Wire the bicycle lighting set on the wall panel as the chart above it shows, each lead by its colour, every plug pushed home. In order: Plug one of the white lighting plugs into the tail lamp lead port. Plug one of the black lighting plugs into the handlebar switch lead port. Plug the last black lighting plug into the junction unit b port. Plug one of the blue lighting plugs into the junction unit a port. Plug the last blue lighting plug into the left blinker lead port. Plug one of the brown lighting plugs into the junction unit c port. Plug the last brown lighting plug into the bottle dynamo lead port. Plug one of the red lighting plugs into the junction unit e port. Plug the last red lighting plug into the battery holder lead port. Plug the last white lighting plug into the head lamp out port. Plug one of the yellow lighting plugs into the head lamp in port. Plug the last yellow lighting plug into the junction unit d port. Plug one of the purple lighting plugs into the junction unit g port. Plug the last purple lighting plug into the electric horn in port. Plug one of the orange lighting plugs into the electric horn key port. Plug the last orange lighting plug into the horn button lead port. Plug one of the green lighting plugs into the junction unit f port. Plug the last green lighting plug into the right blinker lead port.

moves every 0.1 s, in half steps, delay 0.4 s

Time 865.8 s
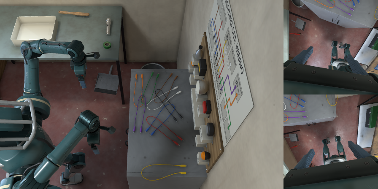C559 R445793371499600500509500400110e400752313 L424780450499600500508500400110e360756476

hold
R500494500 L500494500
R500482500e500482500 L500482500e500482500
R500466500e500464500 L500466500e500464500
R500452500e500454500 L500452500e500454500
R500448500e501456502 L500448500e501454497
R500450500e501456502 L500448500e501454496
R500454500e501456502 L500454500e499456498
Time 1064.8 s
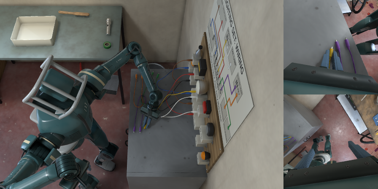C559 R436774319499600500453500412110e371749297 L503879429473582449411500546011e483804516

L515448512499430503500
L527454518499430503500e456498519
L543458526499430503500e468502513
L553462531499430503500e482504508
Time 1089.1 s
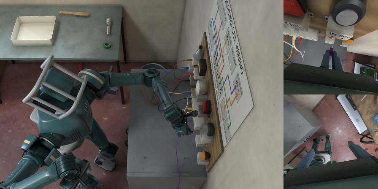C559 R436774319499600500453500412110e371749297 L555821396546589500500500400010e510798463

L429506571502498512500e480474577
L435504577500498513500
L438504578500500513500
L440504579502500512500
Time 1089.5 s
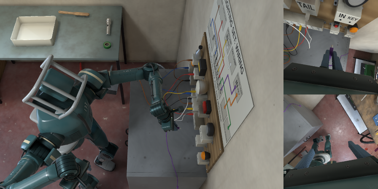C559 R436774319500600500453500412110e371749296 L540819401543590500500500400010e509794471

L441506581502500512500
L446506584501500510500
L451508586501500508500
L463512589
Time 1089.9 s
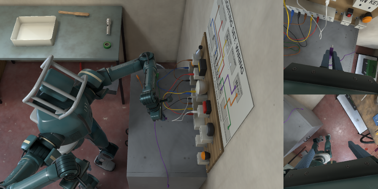C559 R436774319499600500453500412110e371749297 L525820416537593499500499400010e504792487

L474516591501500504500
L483518592
L487518593
L492520594
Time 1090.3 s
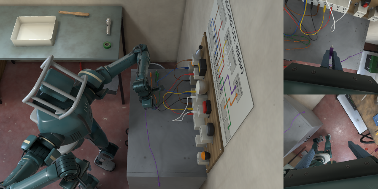C559 R436774319500600500453500412110e371749297 L512821435531595500500500400010e491795508

L494522593
L497524592501498496500
L503524590500498494500e383510542
L506522578501500496500e402512527
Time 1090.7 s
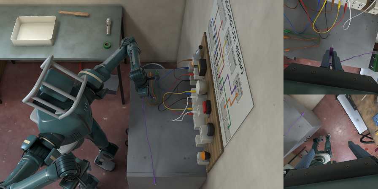C559 R436774319499600500453500412110e371749297 L508825454530596500500500400010e470797524

L507518563501500496500e424510518
L505512545e447510505
L503508528501500497500e466506505
L501504515
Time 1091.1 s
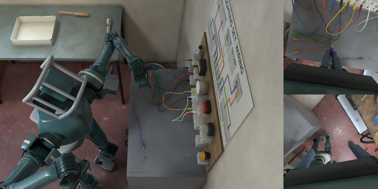C559 R436774319500600500453500412110e371749297 L507830474532595500500500400010e446799533

hold
L500500500
hold
L503500497
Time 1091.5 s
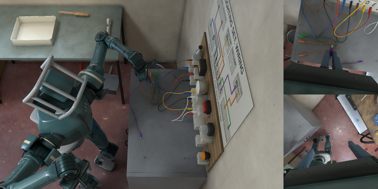C559 R436774319500600500453500412110e371749297 L508833482534594500500500400010e438800534

L512502485499500498500
L526506470499500496500
L540510450498500494500
L552512436500500494500
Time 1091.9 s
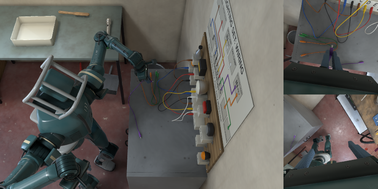C559 R436774319499600500453500412110e371749297 L508833483534594501500501400010e439800534

L553514427499500492500
L549514422499500492500
L539512417497500492500
L529512412498500494500
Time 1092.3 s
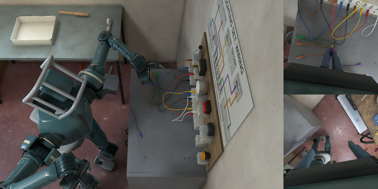C559 R436774319500600500453500412110e371749297 L514834475537593500500500400010e452799532

L522512410499500496500
L520512409501502496500
L519512407500502494500
L520512409e576502425
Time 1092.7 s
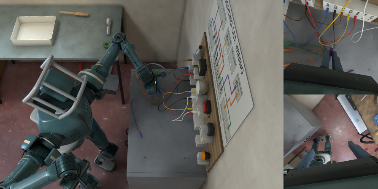C559 R436774319500600500453499412110e371749297 L525837459541591500500500400010e472798523

L527514413499500496500e567498424
L537512416499500496500
L546514419499500496500
L554514424499500496500
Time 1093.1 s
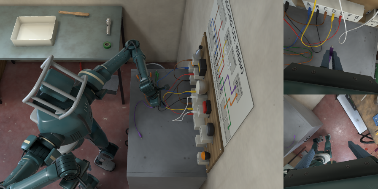C559 R436774319500600500453499412110e371749297 L530840439544590500500501400010e490800509

L567518437
L572522452
L569524472499502498500
L559520488
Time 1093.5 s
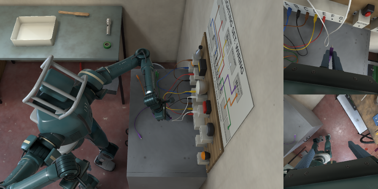C559 R436774319500600500453499412110e371749297 L538843422546589501500500400010e501801493

L553516501499500498500
L547514507499500498500
L534512514
L519508519
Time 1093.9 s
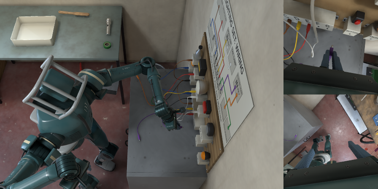C559 R436774319500600500453499412110e371749297 L551847414547588500500500400010e505803485

L508510523e494494519
L501514521e494496515
L501516515
L498516507
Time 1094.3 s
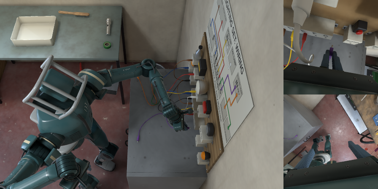C559 R436774319500600500453500412110e371749297 L561851415547588500500500400010e506805483

L499514504
hold
hold
L500500500
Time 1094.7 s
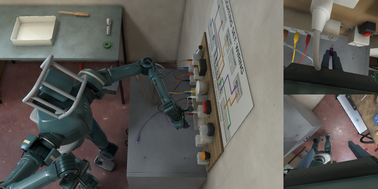C559 R436774319500600500453499412110e371749296 L562854419548588500500500400010e504805487

hold
hold
hold
L511502507
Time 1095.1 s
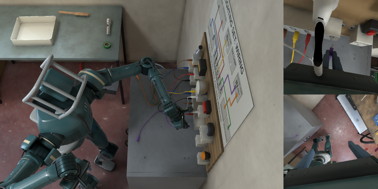C559 R436774319499600500453500412110e371749296 L561855419548588500500500400010e504805487

L521504512
L525504511
L522500503
L523500499
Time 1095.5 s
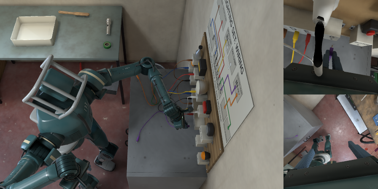C559 R436774319500600500453500412110e371749296 L561855419548588500500500400010e504805487

L525500498
L529500499
L534500499
L532500500
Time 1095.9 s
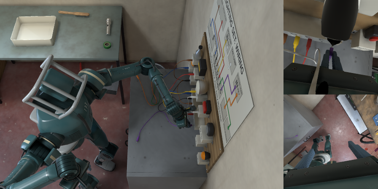C559 R436774319500600500453500412110e371749296 L566855421548588500500500400010e504805486

hold
hold
hold
hold
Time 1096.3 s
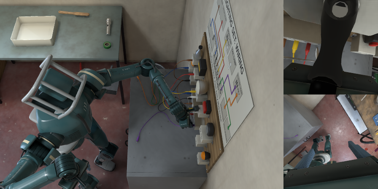C559 R435774319500600500453500412110e371749296 L569855421545589500500500400010e505805484

L523502499
L517502501
L504500501
L501500502499500496512
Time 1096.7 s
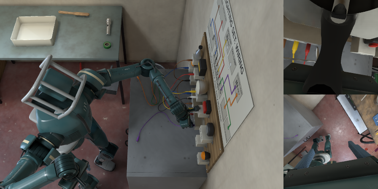C559 R435774319500600500453500412110e371749296 L569855421546589501500501400010e505805484

L498500501
L498500501
hold
L487494500
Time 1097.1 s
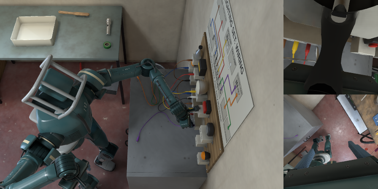C559 R436774319500600500453500412110e371749296 L569855421547588500500500400011e505806485

L465484502500502500500
L436466503499508498500
L410450501499520498500
L401452500499536498500
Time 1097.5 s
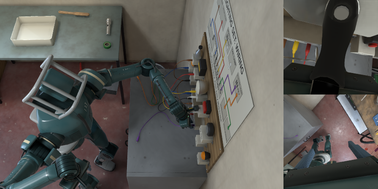C559 R436774319500600500453500412110e371749296 L569855421547588500500500400022e505805486

L407468500499552498500e466482562
L417486499499564498500
L423498497499568496500
L425506496499568496503
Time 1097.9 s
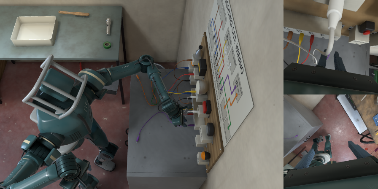C559 R436774319499600500453500412110e371749296 L554847421548587495490500400022e500803495

L425510496497568497500
L423516497496568499500
L423522499496568499500
L424526501497568497500
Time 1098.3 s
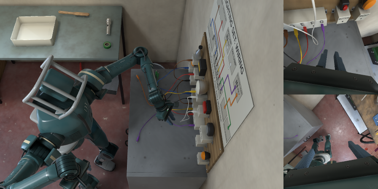C559 R436774319499600500453500412110e371749297 L538845420544586474448500415022e491802507

L422530501497568497500
L422536501496566499500
L423542503496566499500
L423550499496566499500
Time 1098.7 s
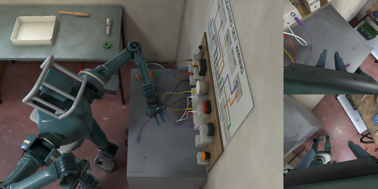C559 R436774319500600500453500412110e371749297 L522848419526585454414500450025e483801516

L422560489496562499500
L433562476496550499500
L452554466498530501500
L472540467500514500500e534514469
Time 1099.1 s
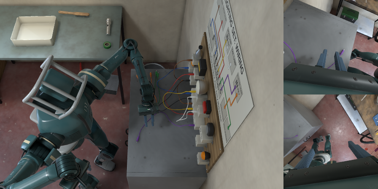C559 R436774319500600500453500412110e371749297 L508855419505583445401500490025e479802519

L486522477500506500500e522510478
L494508489e511504488
hold
L500500500
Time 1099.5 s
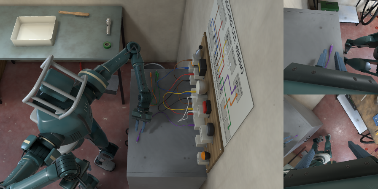C559 R436774319500600500453500412110e371749297 L493869413484582445404499526025e485806513

hold
hold
L502520495500502500500
L502538489
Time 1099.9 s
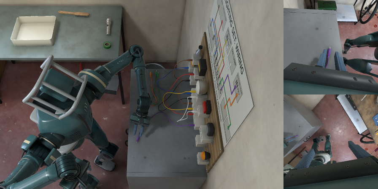C559 R436774319500600500453500412110e371749297 L492871411484582445404500528025e487807512

L501542491
L501534496
L500524500
L500516500
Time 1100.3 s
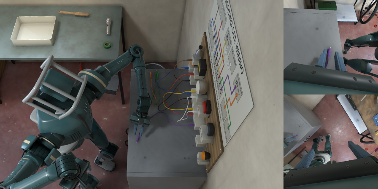C559 R436774319500600500453500412110e371749297 L492874410483582445404500529025e488809510

hold
hold
L500502500
L500502500500500500475
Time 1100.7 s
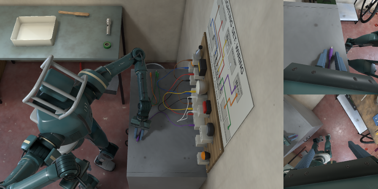C559 R436774319500600500453500412110e371749297 L493880409483582445404500529025e489811509

hold
hold
hold
L500502500
hold
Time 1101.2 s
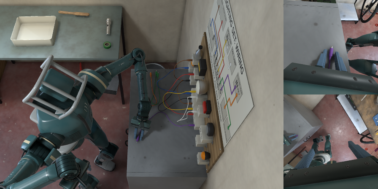C559 R436774319500600500453500412110e371749297 L493881409483582445404500529021e489811509

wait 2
L506478504500494500500
L510450505500486500500
L515424495500468500500
L519412481501452502500
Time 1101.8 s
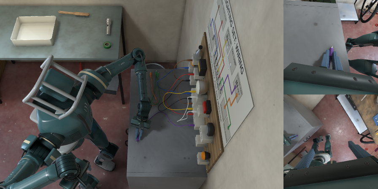C559 R436774319500600500453500412110e371749297 L492881409483582445404500529011e489811509

L521414468501442502500
L523422463501438502500
L527428461501436502500
L533430466501436502500e544486449
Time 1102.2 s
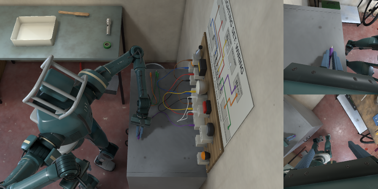C559 R436774319500600500453500412110e371749297 L495869409493582443401500513011e487807512

L542430473501436502500
L550432481500434500500
L556434485500434500500
L557434487500434500500
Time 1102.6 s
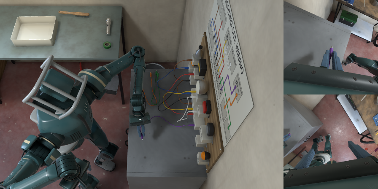C559 R436774319499600500453499412110e371749297 L500854403515582445404500474011e491806507

L557434489503434501500
L559434488502434499500e531458424
L568434489500436500500
L579436490500438500500
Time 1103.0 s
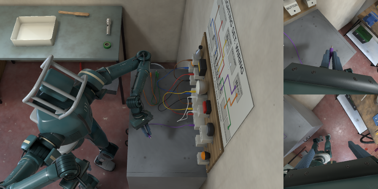C559 R436774319500600500453499412110e371749297 L511837398541582460430500428011e502800491

L598452490500448500500
L614472488501460497500
L622492492501474497500
L616506494499484498500e504498473
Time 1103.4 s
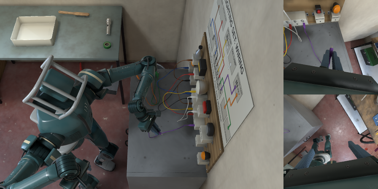C559 R436774319500600500453500412110e371749297 L524823396554582483471500404011e508792475

L596516497499492498500
L573516496
L546514497499500498500
L525510498
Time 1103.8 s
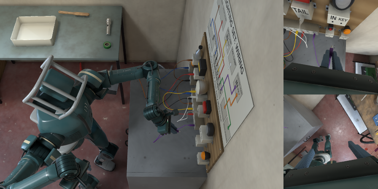C559 R436774319500600500453499412110e371749297 L544818395556583498496501400011e509791468

hold
hold
L500500500
hold
